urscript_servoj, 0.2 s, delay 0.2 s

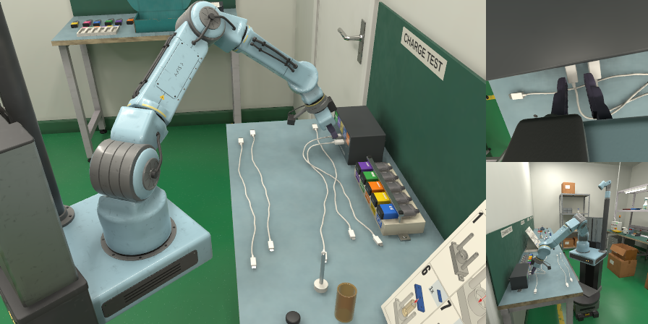R joints -30 58 -43 88 30 28 8, 713 -4 865, 39 -29 -87, -60 -80 0, 24. Torso joints 506. Base. Camera -250 -754 1525, 53 65 -54, 76 -65 -3
servoj([-0.5304, 1.0175, -0.7549, 1.5413, 0.5320, 0.4857, 0.1440])
rq_move(170)
set_torso([0.506])
set_base([0.000, 0.000, 0.0000])

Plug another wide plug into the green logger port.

servoj([-0.4611, 0.8867, -0.5938, 1.6203, 0.5046, 0.3717, -0.0559])
rq_move(40)
set_base([0.000, 0.000, -0.0004])
